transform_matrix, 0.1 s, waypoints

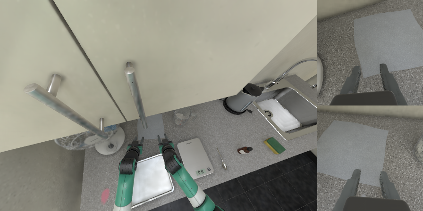R 455 -96 71, 73 -3 -68, -4 -100 0, 34. L 481 52 71, 65 -21 -73, -31 -95 0, 34. Base. Camera 266 -19 780, 51 -15 -85, -27 -96 0
right matrix: 0.680 -0.037 0.732 0.455 -0.027 -0.999 -0.026 -0.096 0.732 -0.002 -0.681 0.071; gripper: 0.034
left matrix: 0.700 -0.305 0.646 0.481 -0.222 -0.952 -0.209 0.052 0.679 0.003 -0.734 0.071; gripper: 0.034
base: 0.000 0.000 0.000

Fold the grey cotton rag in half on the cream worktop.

right matrix: 0.680 -0.037 0.732 0.455 -0.027 -0.999 -0.026 -0.096 0.733 -0.003 -0.681 0.053
left matrix: 0.696 -0.296 0.655 0.481 -0.213 -0.955 -0.205 0.052 0.686 0.003 -0.728 0.053
